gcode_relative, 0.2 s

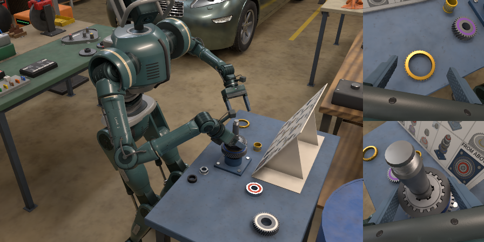R 481 -23 918, 33 66 -68, 90 -44 1, 83. L 380 284 864, 56 -38 -73, -55 -83 1, 88. Base. Camera 894 -1123 1756, -43 72 -54, 86 51 -1

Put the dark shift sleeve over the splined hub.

T1 G91 G1 X-0.1 Y-0.1 Z-1.0 A0.0 B0.0 C0.0 S98.4
